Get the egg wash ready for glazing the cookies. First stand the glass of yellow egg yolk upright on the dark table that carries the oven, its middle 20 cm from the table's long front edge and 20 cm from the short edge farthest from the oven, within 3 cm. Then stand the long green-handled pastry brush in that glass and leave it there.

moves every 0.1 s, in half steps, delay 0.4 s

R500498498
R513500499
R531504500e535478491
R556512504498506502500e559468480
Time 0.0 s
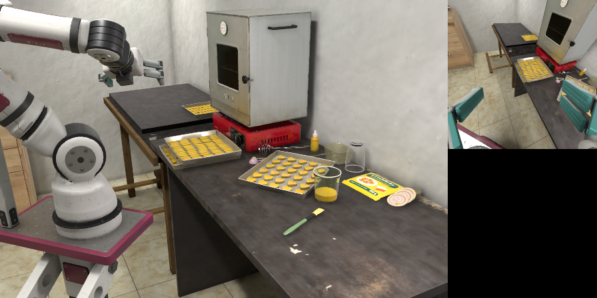C521 R442558529503552586600490502120e354516464

R583518505495512505500e581456486
R597522506492518507500e591454497
R605526506488524508500e587460502
R605526506486530509500e583464511
R607528506485532511500e585468516
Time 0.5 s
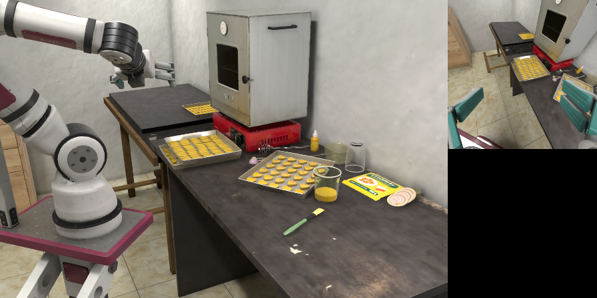C521 R451561529505553585600492500120e361512462

R607528506486532509500e583470532
R609530508486532509500e580470556
R609532507486534509500
R605532506486532509500
R605534508486532509500
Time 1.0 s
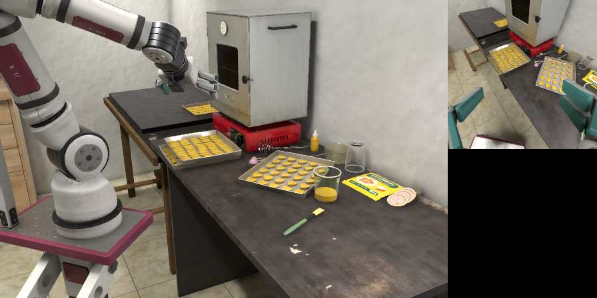C521 R479569532518563575597500477120e386500464

R602536509486532509500
R603540507486532509500
R599540506488532510500
R598542508488532510500
R598546510486532509500
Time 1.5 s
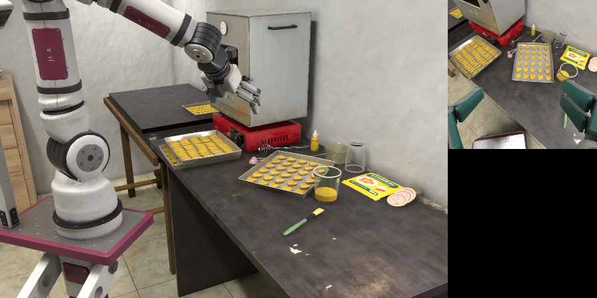C521 R508578534530575559586504450120e410493483

R596550510486532509500
R592554511486530509500
R587558512486528509500
R585566514488528508500
R573568513491522504500
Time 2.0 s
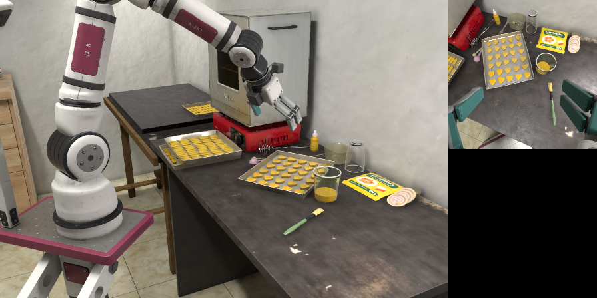C521 R536591537536585538568504427120e434497507

R563570513495514503500
R549562512
R529546508
R512524502
R502506500
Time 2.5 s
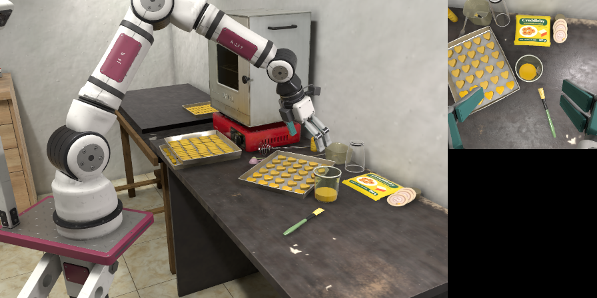C521 R558609541535592520549500413120e456512529

hold
hold
R498496498
hold
hold
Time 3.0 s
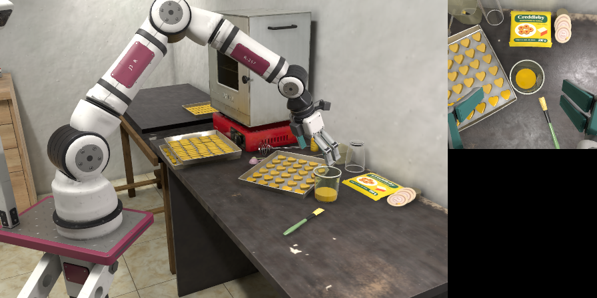C521 R564619543535592519548500412120e465521533

R496492497
hold
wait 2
R507512497
R516530499
R524548501
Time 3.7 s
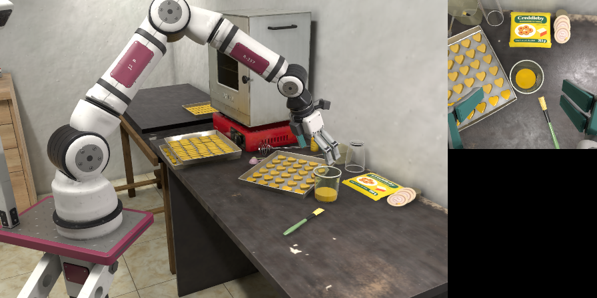C521 R564618542535592520548500412120e465520533

R530560504
R525558505
R520548504
R514532503
R509520504
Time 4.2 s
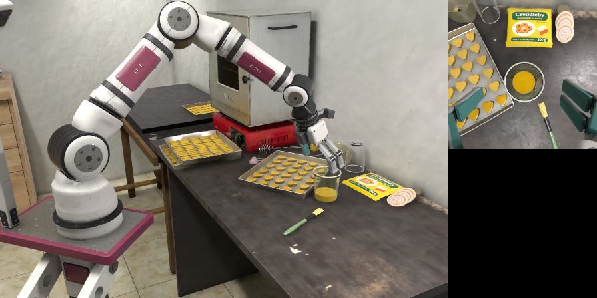C521 R568627543535592519548500412120e470525534

R504508503
hold
hold
R498496498500500500460
R498496498500500500460
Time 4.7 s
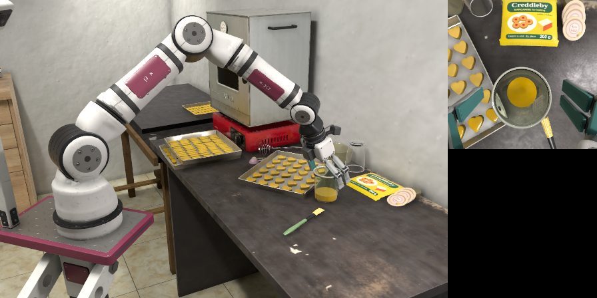C521 R573638544535592519548500412120e478534535

R498496498500500500460
R498496500500500500463
hold
hold
R498494500
R498478500
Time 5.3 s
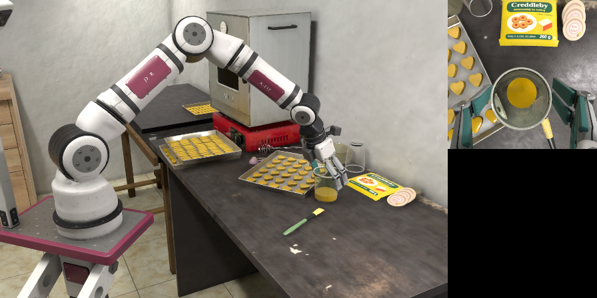C521 R573638544535592519548500412084e478534535

R497456493
R498436471500502498500
R495430446500506500500
R493450419500508500500
R493476398500510500500
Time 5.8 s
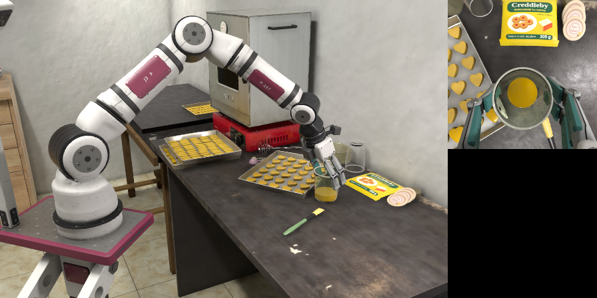C521 R573637544535592519548500412078e478533535

R494490391500512500500
R492492390500512500500
R490494390500512500500
R492496390500512500500
R492498390498512500500
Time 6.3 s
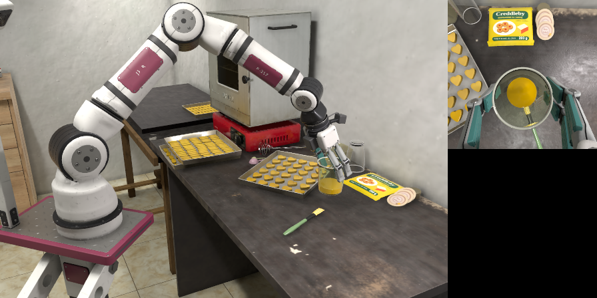C521 R572624528536592517543500410078e474525527

R492500390498510500500
R492512400500510500500
R492528412500508500500
R495534448500504500500
R498530473
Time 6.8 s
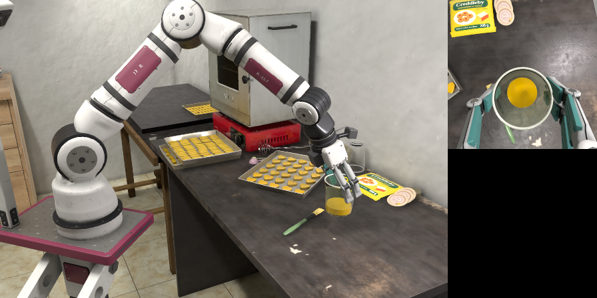C521 R571624498538592513532500405078e477522515

R498516491
hold
hold
hold
hold
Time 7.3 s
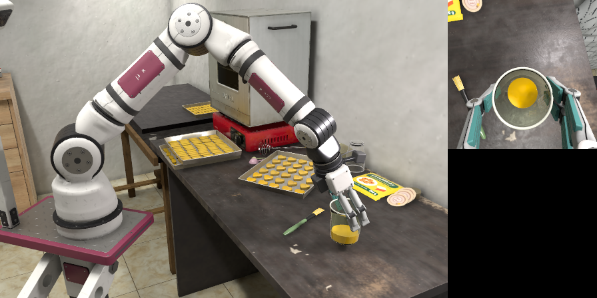C521 R570632479538592511527500404078e482525506

hold
hold
R498494502
hold
hold
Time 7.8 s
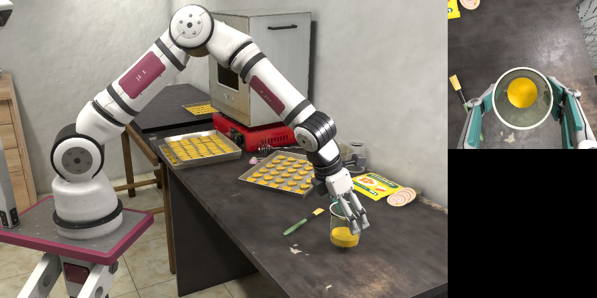C521 R570633479538592511527500404078e483526505

hold
R496508499
R496518499
R498518500
R496512499
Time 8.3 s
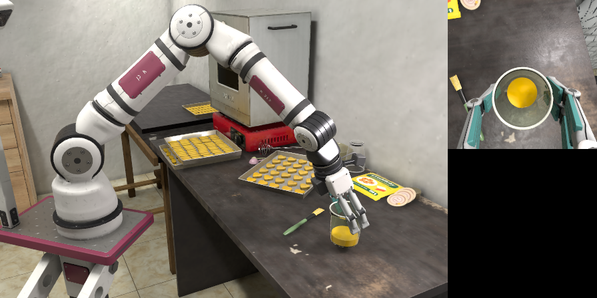C521 R570633479538592511527500404078e483526506

R496506499
hold
hold
hold
hold
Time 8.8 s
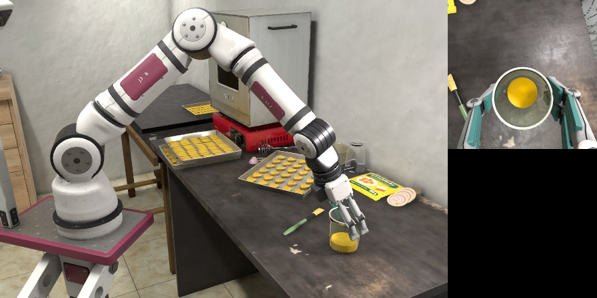C521 R569637479538592511527500404078e484527505

R498496500500500500522
hold
hold
hold
R498494500
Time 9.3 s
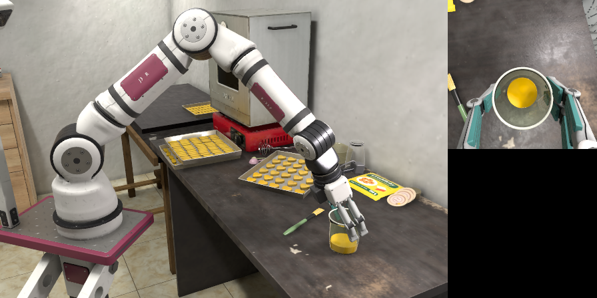C521 R569638479538592511527500404078e484528505

R492482498
R484464497
R472444496500498500500
R465432501499494504500
R462446515498486512500
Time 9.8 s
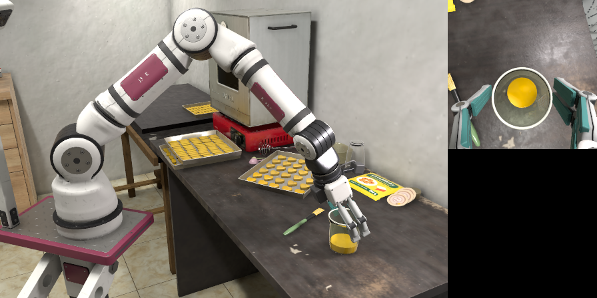C521 R569638479538592511527500404100e484528505

R460470533494478517500
R463490541492474519500
R466498544490472520500
R468504544490472520500
R469504542490474518500
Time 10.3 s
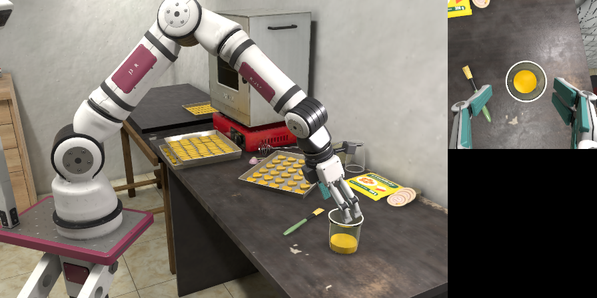C521 R562625480535593512532500405100e476519507

R469504542488474518500
R471506543488474518500
R471506543488474516500
R474502537489478512500
R477502534492486509500
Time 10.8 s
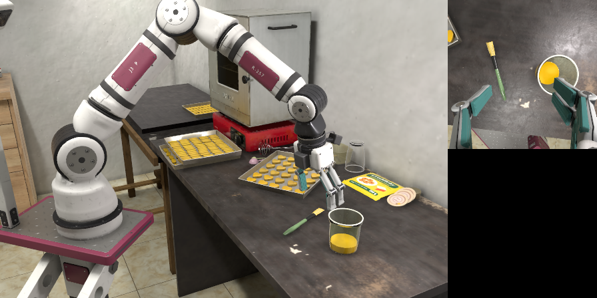C521 R553625492515598510555500416100e474520515

R480502526495492505500
R489500514
hold
R498496500
hold
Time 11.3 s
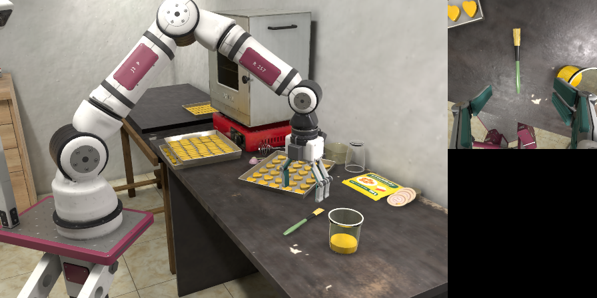C521 R546627503501600501571500430100e472522524

R496498499500500500460
R491508492500500500460
R487520485500500500460
R478538477502500500460
R475552474500500500476
R481562482500502500500
